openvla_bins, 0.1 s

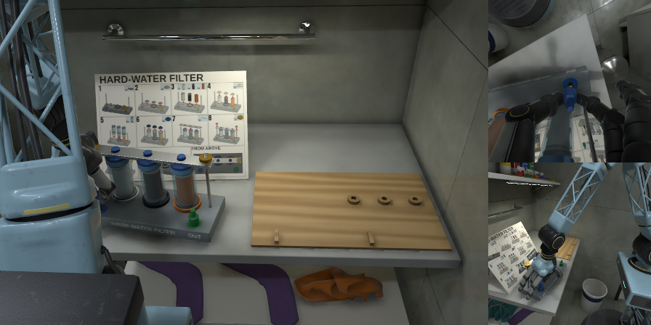R -362 75 1108, 12 69 71, -86 -28 42, 18, tips 0 -21 175, 30 92 177, 0 20 177, -30 92 177. Base. Camera 780, -3 -81 -58

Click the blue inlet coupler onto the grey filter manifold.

128 129 129 128 128 128 4 128 128 128 128 128 128 128 128 128 128 128 128 128 128 128
